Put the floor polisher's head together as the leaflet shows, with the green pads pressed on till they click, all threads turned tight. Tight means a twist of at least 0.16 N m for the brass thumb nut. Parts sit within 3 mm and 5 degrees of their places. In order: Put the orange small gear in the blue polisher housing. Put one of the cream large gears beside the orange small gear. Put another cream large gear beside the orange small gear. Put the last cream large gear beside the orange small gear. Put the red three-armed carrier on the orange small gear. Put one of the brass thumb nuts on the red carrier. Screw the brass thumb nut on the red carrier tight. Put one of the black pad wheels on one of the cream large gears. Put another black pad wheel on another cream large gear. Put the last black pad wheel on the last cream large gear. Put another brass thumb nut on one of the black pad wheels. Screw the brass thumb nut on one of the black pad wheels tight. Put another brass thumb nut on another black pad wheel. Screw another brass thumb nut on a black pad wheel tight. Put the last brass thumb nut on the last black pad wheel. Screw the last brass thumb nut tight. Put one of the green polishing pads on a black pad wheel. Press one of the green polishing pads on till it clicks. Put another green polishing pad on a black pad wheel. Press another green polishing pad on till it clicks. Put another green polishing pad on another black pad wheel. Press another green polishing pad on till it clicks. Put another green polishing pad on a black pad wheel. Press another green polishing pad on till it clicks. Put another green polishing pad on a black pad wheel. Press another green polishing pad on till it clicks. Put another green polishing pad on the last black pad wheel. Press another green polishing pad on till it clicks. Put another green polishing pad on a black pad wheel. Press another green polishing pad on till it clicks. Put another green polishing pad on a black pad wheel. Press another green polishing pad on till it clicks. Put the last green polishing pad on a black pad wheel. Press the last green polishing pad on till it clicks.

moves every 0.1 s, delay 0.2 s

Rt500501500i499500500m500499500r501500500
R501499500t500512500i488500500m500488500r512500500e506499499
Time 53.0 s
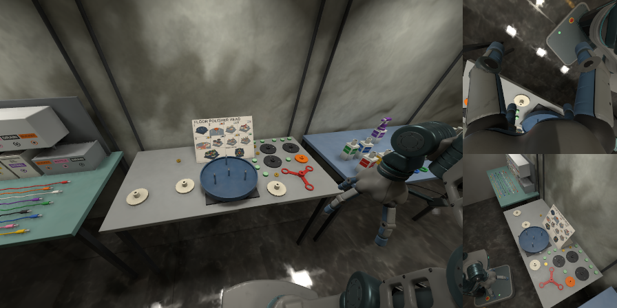C538 R601608315500600500400500501160t500407658i593500658m500593658r407500658e579552252 E500538

R501498500e515498499
R500499500t500511499i489500499m500489499r511500499e514499499
Rt500510499i490500499m500490499r510500499e506500499
Rt500511500i489500500m500489500r511500500
Rt500513500i488500500m500488500r512500500
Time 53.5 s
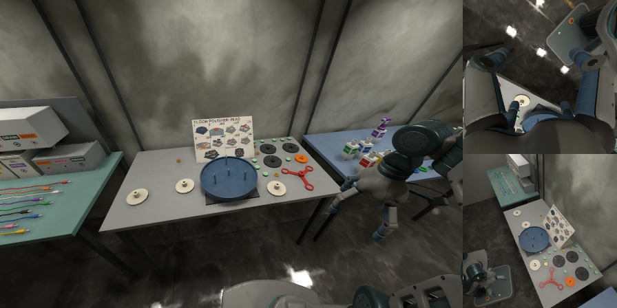C538 R601607315500600500400500502138t500422657i579500657m500579657r421500657e583552252 E500538

R500500499t500513500i488500500m500488500r512500500
R500499499t500512500i488500500m500488500r512500500
R500493500t500512500i488500500m500488500r512500500e501492501
R500484500t500512500i488500500m500488500r512500500e501484501
R500478500t500512500i488500500m500488500r512500500e500478500
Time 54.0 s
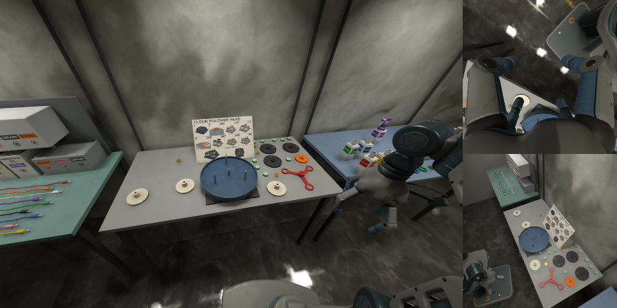C538 R601607315500600500400500502101t500441657i562500658m500562658r438500658e583551252 E500538

R500479500t500512500i488500500m500488500r512500500e500479500
R500485500t500512500i488500500m500488500r512500500e500485500
Rt500512500i488500500m500488500r512500500e500493500
Rt500512500i488500500m500488500r512500500
Rt500505500i487500500m500487500r513500500
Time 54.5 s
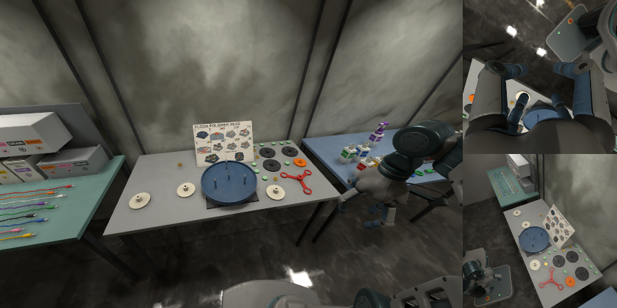C538 R601608315500600500400500502065t500460657i544500658m500544658r456500658e583552252 E500538

Rt500504500i494500500m500494500r506500500
Rt500502500i495500500m500495500r505500500
Rt500507498i492500497m500492497r508500497 B501500502
Rt500501499i497500499m500497499r503500499 B510500511
Rt500499500 B524501528
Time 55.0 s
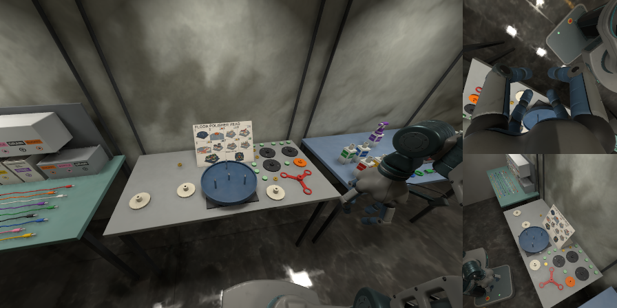C538 R601608315500600500400500502044t500469657i532500657m500532657r468500657e583552252 E500538

R499501504i502500501m500502501r498500501 B538502546
Rt500499501 B548503557
B553503560
R499500501 B552503559
B545502552
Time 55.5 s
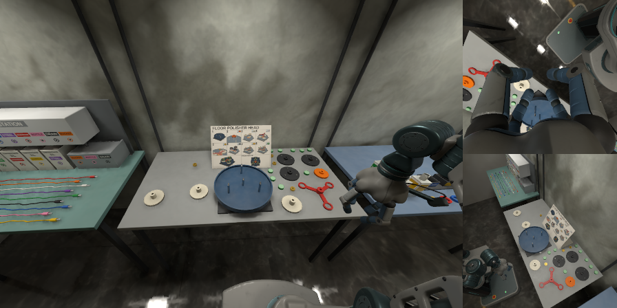C538 R601608315500600500400500502044t500468657i531500657m500531657r469500657e583552252 E500538

B534501538
B520501521
R501499497 B509500507
B510500499
B517500498
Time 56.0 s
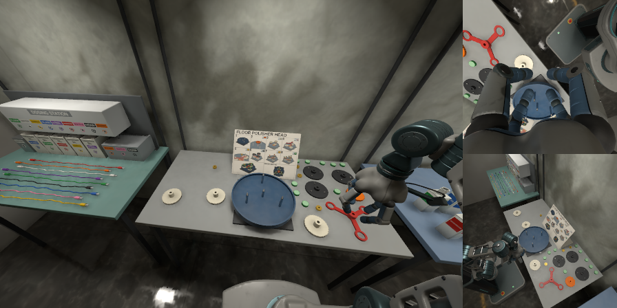C538 R601608315500600500400500502044t500468657i531500657m500531657r469500657e583551252 E500538

B516500499
B508500501
B503500505
B504500513
B507500521
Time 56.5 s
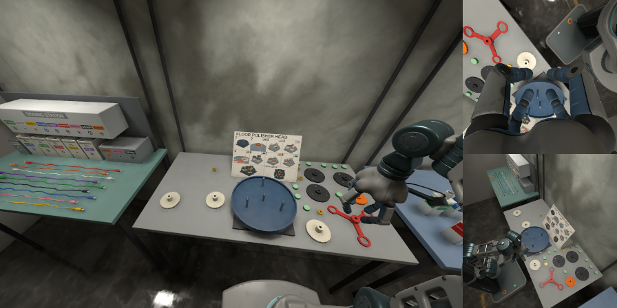C538 R601607316500600500400500502044t500468657i531500657m500531657r469500657e583552253 E500538

B510501528
B512501534
B515501539
R499500501 B518501544
B520501550
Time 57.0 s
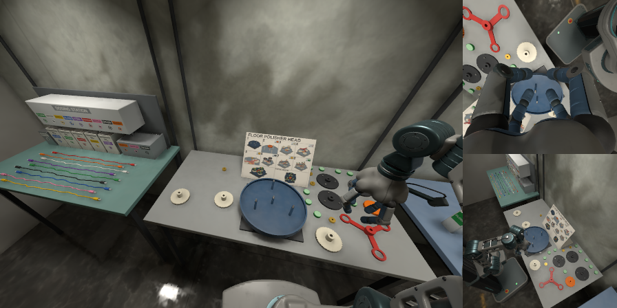C538 R601608315500600500400500502044t500468657i531500657m500531657r469500657e583552252 E500538

B521501555
B523502560
B525502565
B527502568
B529502571
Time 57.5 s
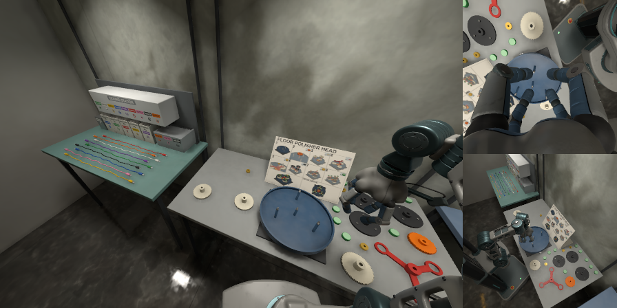C538 R601608315500600500400500502044t500468657i531500657m500531657r469500657e583552252 E500538

B530502575
B530502578
B531503580
B531503581
B531503580
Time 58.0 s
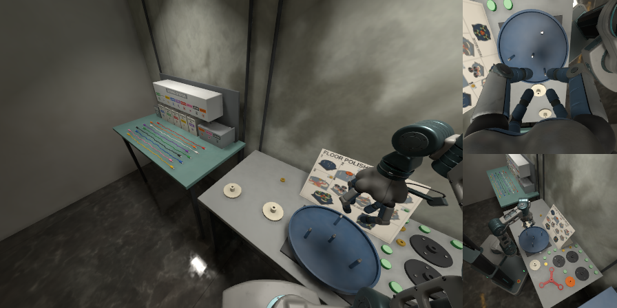C538 R601608316500600500400500502044t500468657i531500657m500531657r469500657e583552252 E500538

B532503580
B532503580
B531503579
B530503577
B529503575
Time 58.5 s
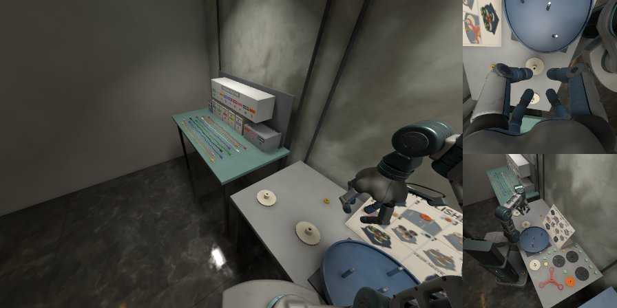C538 R601608315500600500400500502044t500468657i531500657m500531657r469500657e583552252 E500538

B528503572
B527503568
B525502563
B523502558
B521502554
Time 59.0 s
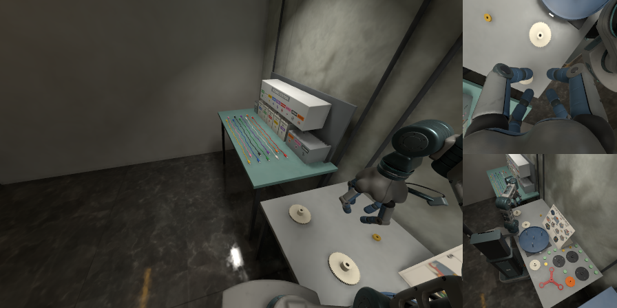C538 R601608315500600500400500502044t500468657i531500657m500531657r469500657e583552252 E500538

B520502550
B518502544
B515502537
B512502531
B510501525
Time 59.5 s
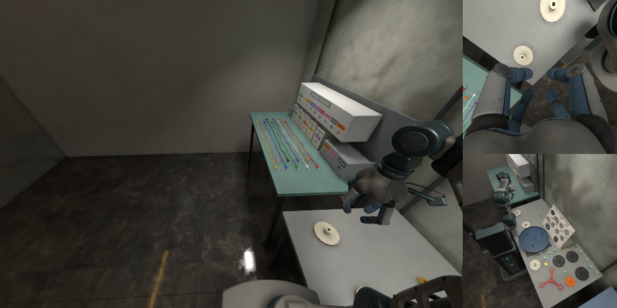C538 R601608315500600500400500502044t500468657i531500657m500531657r469500657e583551252 E500538

B507501519
B504501513
R501500498 B502501508
R501500499 B495501504
B483501502
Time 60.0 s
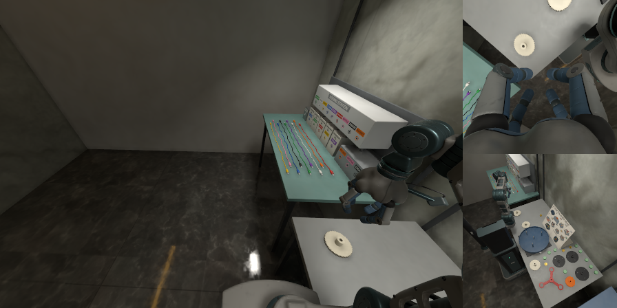C538 R601608315500600500400500502044t500468657i531500657m500531657r469500657e583552252 E500538

B474501505
B476501512
B487500513
hold
B500501503
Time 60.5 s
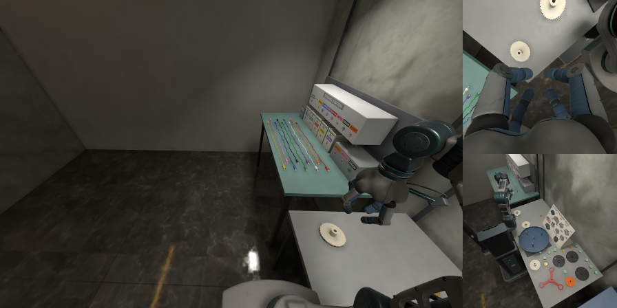C538 R601607316500600501400500502044t500468657i531500657m500531657r469500657e583552253 E500538

B499501498
B497501498
B495501498
B495501499
B494500501
